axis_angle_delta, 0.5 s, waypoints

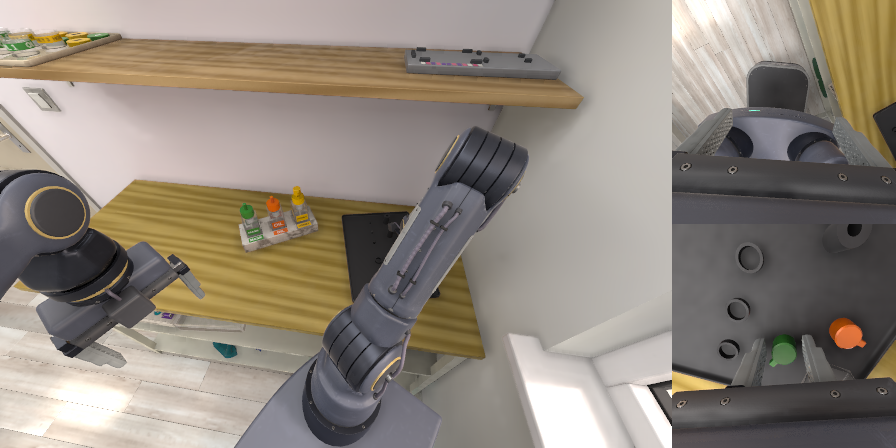R 97 -533 27, 0 0 -100, -42 -91 0, 39. L 307 -25 369, 0 0 -100, 0 -100 0, 110. Base. Head -54 47. Camera 18 -66 730, 40 -55 -74, -81 -59 0

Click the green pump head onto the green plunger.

right position: 0.0 0.0 0.1; gripper: 2.1
left position: 0.0 0.0 0.0
base: 0.0 0.0 0.0
head: 0.1 0.0
